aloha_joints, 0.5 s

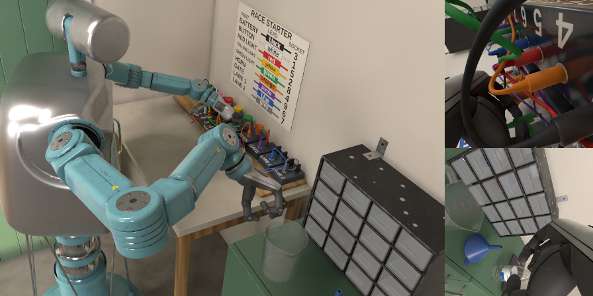R joints 126 68 -111 126 56 -85 43, 477 -370 296, 4 -50 -87, 100 9 0, 12, tips 17 28 107, 17 66 108, 7 43 74. L joints 40 52 -39 64 125 -25 -140, 644 432 76, 83 23 -51, -29 96 -4, 1, tips 18 -35 106, 19 -56 108, 7 -45 62. Torso joints 314. Base. Camera 174 -1029 994, 22 79 -58, 98 -20 9
[0.694, 0.909, -0.681, 1.126, 2.189, -0.442, -2.443, 0.01, 0.018, -0.035, 0.106, 0.019, -0.056, 0.108, 0.007, -0.045, 0.062, 2.199, 1.191, -1.932, 2.205, 0.981, -1.491, 0.747, 0.13, 0.017, 0.028, 0.107, 0.017, 0.066, 0.108, 0.007, 0.043, 0.074, 0.314, 0.000, 0.000, 0.000]

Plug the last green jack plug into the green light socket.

[0.685, 0.905, -0.681, 1.134, 2.200, -0.429, -2.456, 0.00, 0.018, -0.040, 0.104, 0.019, -0.051, 0.106, 0.007, -0.044, 0.063, 2.199, 1.191, -1.933, 2.205, 0.980, -1.491, 0.747, 0.13, 0.017, 0.028, 0.107, 0.017, 0.067, 0.108, 0.007, 0.043, 0.074, 0.315, 0.000, 0.000, 0.000]
